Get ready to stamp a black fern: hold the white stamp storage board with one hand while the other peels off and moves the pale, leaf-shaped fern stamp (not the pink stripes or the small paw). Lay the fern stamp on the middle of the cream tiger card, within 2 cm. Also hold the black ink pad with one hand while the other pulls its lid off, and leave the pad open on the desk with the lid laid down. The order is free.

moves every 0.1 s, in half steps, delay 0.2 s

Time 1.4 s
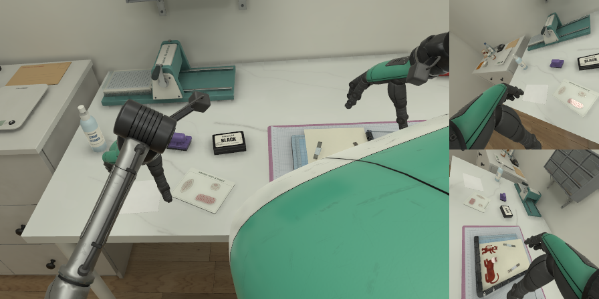C543 R563619396499600500434500575096t515488623i521606624m504606625r487607622l472604602e632545317 L453621364501600499566499425096t515512623i521394624m504394625r487393622l472396602e438605273

hold
Rm500498500
Ri498500500m500481499r500489501l500498501
Ri496500500m500456485r500458494l502476507
Ri495500500m502444462r502436467l506446496
Rm502458456r503448447l507438468
Ri498500500m502482468r502476456l504462454
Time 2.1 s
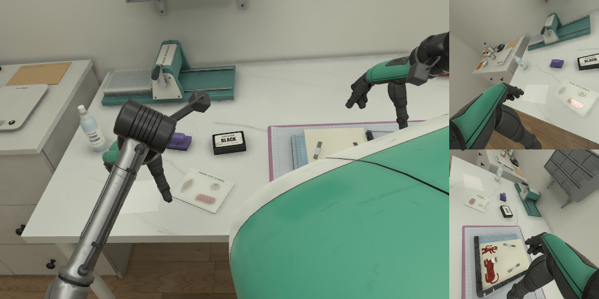C543 R563619396499600500434500575076t515488623i517605624m505553600r488551604l476564606e632545317 L453621364501600499566499425096t515512623i521394624m504394625r487393622l472396602e438605273

Rm501496486l502488462
Rm500499494l500500484
Rm500500496r500501495l501500494
Rm500500497r500500498 Lm500502500
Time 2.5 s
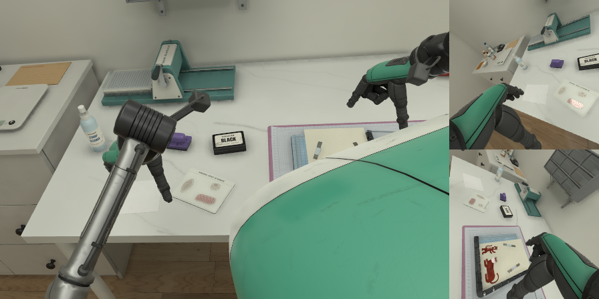C543 R563619396499600500434500575072t515488623i516605624m506544578r490540571l479539562e632545317 L453621364501600499566499425096t515512623i521394624m504394625r487393622l472396602e438605273

Rr500500498 Li498500500m500519499r500511501l500502501
Rr500500498 Li496500500m500544485r500542494l502524507
Rr500500498 Li495500500m501555462r502564467l506554496
Lm502542456r503552448l507562468
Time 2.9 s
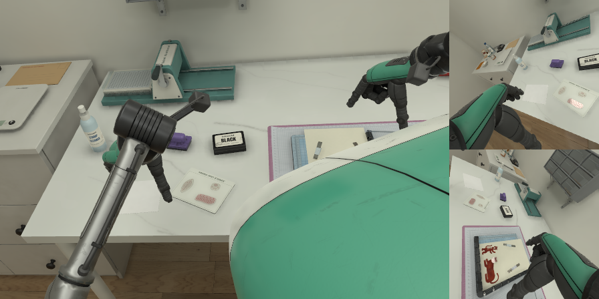C543 R563619396499600500434500575072t515488623i516605624m506544575r490540567l479539559e632545317 L453620364501600499566499425092t515512623i519394624m504415623r487409622l472402605e438605273

Li498500500m502519468r502525456l504538454
Lm501504487l502512462
Lm501501494r500500495l500500484
Li500501500m500500495r500499495l501500494
